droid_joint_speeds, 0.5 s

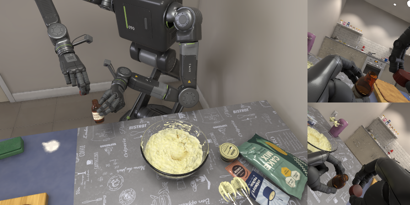R joints 126 23 -130 105 -149 2 -103, 503 53 231, 26 31 -92, 32 87 38, 19, tips 15 30 124, 24 63 125, 6 64 125, -10 43 56, -22 42 51. L joints 25 19 -56 116 -63 -88 131, 504 117 164, 96 -12 -26, -23 -88 -42, 32, tips 16 -22 124, 24 -69 125, 6 -68 125, -10 -43 56, -22 -42 51. Torso joints 248. Camera 888 627 780, -60 -41 -69, -56 83 -1

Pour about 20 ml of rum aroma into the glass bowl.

[-0.15, -0.29, 0.00, -0.25, 0.78, 0.50, -0.19, 0.97, 0.000, 0.000, 0.000, 0.000, 0.000, 0.000, 0.000, 0.000, 0.000, 0.000, 0.000, 0.000, 0.000, 0.000, 0.000, -0.10, 0.50, 0.34, 0.48, 0.52, -0.20, -0.46, 0.82, 0.000, 0.000, 0.000, 0.000, 0.000, 0.000, 0.000, 0.000, 0.000, 0.000, 0.000, 0.000, 0.000, 0.000, 0.000, 0.000]
